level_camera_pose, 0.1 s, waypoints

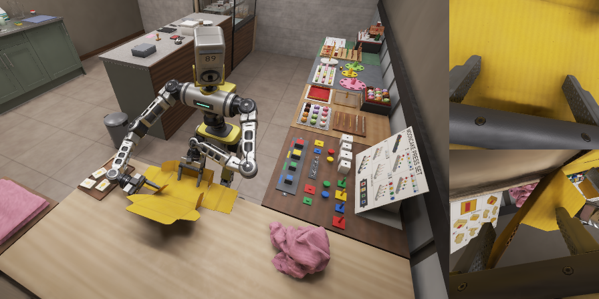R -335 876 615, 91 24 -33, 34 1 94, 74. L -184 912 719, -21 84 -50, -92 0 39, 100. Base. Camera 1780, 0 69 72, 100 0 0
R416719404591524467534501594074 L454728430479584450408500539100 B500500500

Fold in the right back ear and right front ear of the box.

R417720403591524467534500594041 L453732431480586452408500539100
